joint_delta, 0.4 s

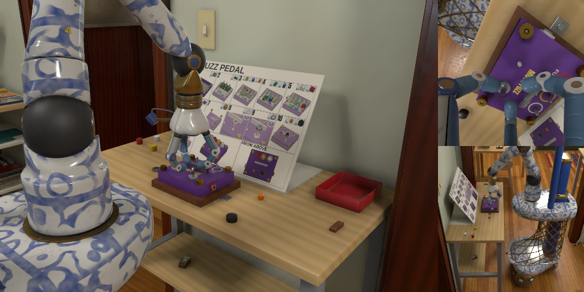R joints -53 22 -58 133 31 39 -26, 378 9 62, -1 1 -100, 100 -3 -1, 31, tips 0 -24 132, 20 12 132, -21 12 132. Torso joints 532. Base. Camera -272 -591 432, 74 58 -34, 62 -78 0

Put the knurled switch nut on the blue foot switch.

R400540542426513534567501t500500500i500500500m500500500 B500500500
